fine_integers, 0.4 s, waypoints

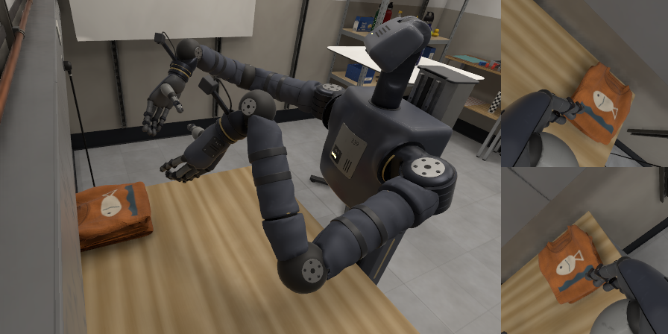R 603 -155 256, -1 90 -44, 75 -29 -60, 96, tips 15 -12 123, 21 106 124, 4 106 125, -13 107 121, -28 105 102. L 574 2 257, 39 -81 -44, -54 -59 60, 96, tips 15 12 123, 21 -105 125, 4 -106 126, -13 -107 122, -28 -104 102. Base. Camera 619 632 637, -28 -78 -55, -96 27 11
60274,-15493,25646,-18839,-8468,-5198,9600,1533,-1230,12290,2077,10582,12416,388,10603,12548,-1263,10665,12142,-2795,10488,10188,57354,246,25721,20847,-4144,7920,9600,1517,1193,12298,2136,-10492,12451,414,-10643,12551,-1272,-10669,12189,-2843,-10410,10241,0,0,0

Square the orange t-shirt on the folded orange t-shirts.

done
